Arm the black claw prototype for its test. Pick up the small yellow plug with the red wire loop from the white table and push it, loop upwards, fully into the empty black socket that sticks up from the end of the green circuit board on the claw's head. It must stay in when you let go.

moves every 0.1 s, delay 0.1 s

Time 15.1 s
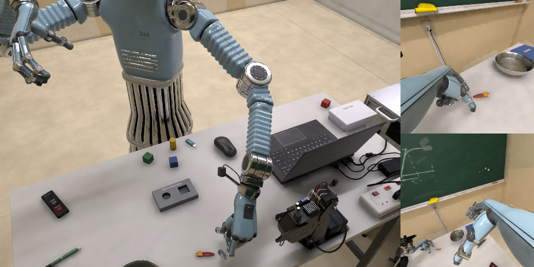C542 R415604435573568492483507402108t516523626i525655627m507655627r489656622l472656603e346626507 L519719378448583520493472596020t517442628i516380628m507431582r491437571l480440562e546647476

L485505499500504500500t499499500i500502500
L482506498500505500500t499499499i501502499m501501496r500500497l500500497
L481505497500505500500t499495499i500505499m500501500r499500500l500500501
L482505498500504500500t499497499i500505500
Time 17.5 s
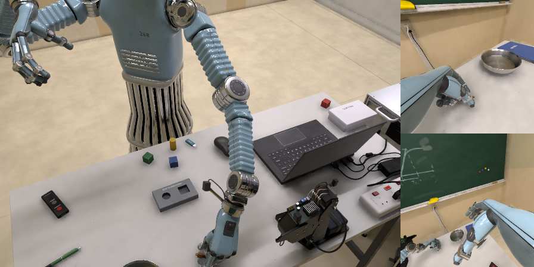C542 R414604434573568492483507402108t516523626i525655627m507655627r489656622l472656603e346626507 L505727372451584525506475597004t517431628i516391627m507431582r490437572l479439563e528653466

L507502500487503502500
L506503500488502501500
L506503500489502501500t499500500
hold
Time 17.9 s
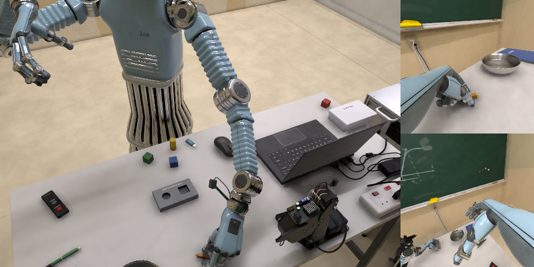C542 R415604435573568492483507402108t516523626i525655627m507655627r489656622l472656603e346626506 L508729371451586511511494599004t518431628i516391627m507431582r490437572l479439563e529659471

L501501501
L500500501500500500500m499500500
hold
hold
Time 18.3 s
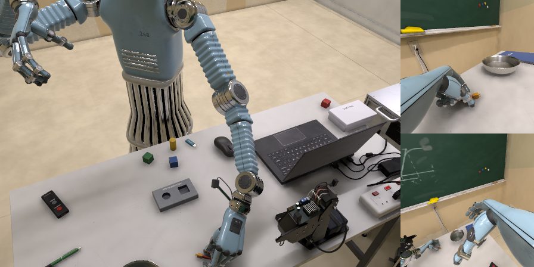C542 R415603435573568492483507402108t516523626i525655627m507655627r489656622l472656603e346626506 L509729371450586506512499599003t518431628i516391627m506431582r490437572l479439563e528660472

L501500499500502500500t499497500i500505500
L500500499500505500500t500495498m501500500
Li500505500
L499501501i500505500
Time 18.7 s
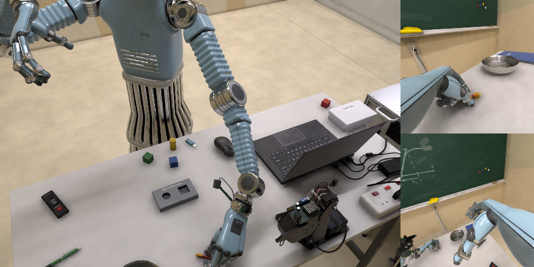C542 R415603435573568492483507402108t516523626i525655627m507655627r489656622l472656603e346626506 L509729371450586508515500599000t517429628i516393627m506431582r490437572l479439563e525659468

Li500505500
L500502500m499500500
L500502500t499499501i500505500
Lt499505500i500505500
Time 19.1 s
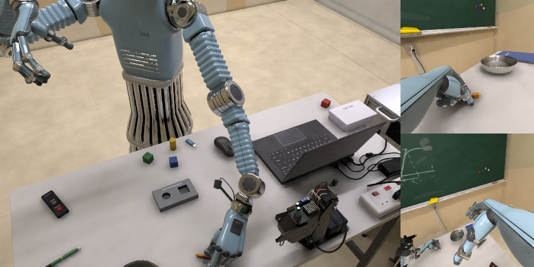C542 R415603435573568492483507402108t516523626i525655627m507655627r489656622l472656603e346626507 L509729371450586508516500599000t518426627i517396627m507431582r490437572l479439563e524658467

Lm500499500
Li501505500
Lt499503501
Lt498502501i500505500m501499501
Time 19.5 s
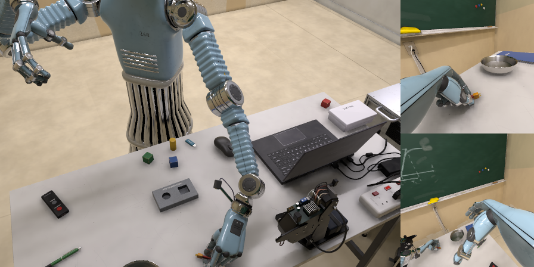C542 R415604435573568492483507402108t516523626i525655627m507655627r489656622l472656603e346626507 L509729370450586508516500599000t518429626i517399627m506432581r490437572l479439563e523658467

Li500505500
Li500505500
Lt499497500i501504499r500500499
Lt499485496i502512496m500500497r500500497l501500497
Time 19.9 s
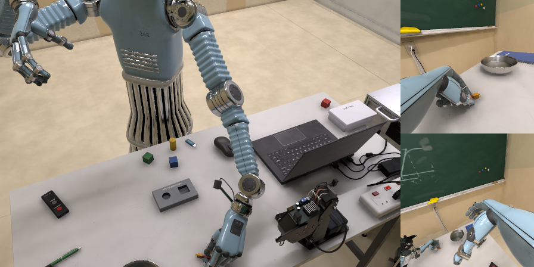C542 R415604435573568492483507402108t516523626i525655627m507655627r489656622l472656603e346626506 L509729370450586509516500599000t518429627i518404628m507431581r490437572l479439563e523658467

Lt500478492i503519492m500501496r500500496l501500496
Lt501477491i504520492m500501496r500500496
L500499500t500479492m500501496r500500496l501500496
L501490500t501480492i500519492m500501496r500500496
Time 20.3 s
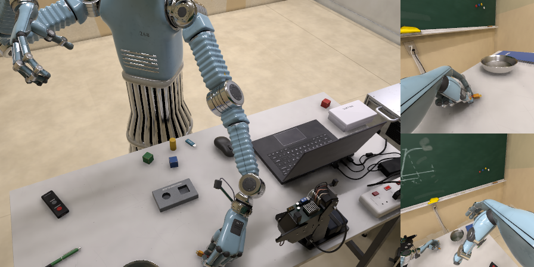C542 R415603435573568492483507402108t516523626i525655627m507655627r489656622l472656603e346626506 L509729371450586509516499599000t517422626i521409626m507428579r491437568l479439559e524658467

L502479500499499499500m500501496r500500496l501500497
L503467501499498499500m500501496r499500496l500500497
L504459503500497499500e543480517
L507453504500493497500m500501496r499500496l500500497
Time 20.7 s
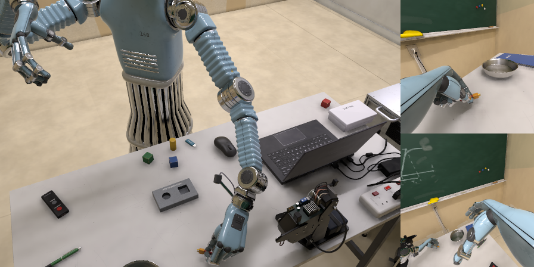C542 R415603435573568492483507402108t516523626i525655627m507655627r489656622l472656603e346626506 L510721370452587507515500599000t516422626i519408626m507427577r491438564l479439555e535658474

L510451505500490495500
L510453507500490495500m500501496r500499497l500499497e533450508
L509456507501490496500e522463509
L511456506501488495500e517472510
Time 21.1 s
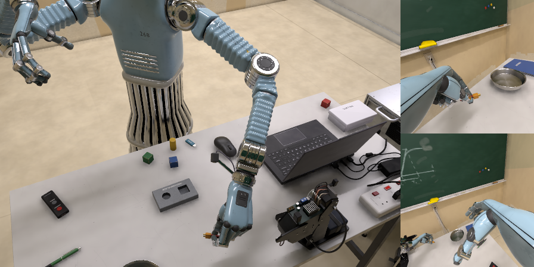C542 R415603435573568492483507402108t516523626i525655627m507655627r489656622l472656603e346626506 L515700372458591501501499600000t516422626i519408626m507426575r490438560l478438552e553638479

L514453506501486494500m500501497r499498499
L518452506501486493500
L522453507501485493500
L526458509502484493500
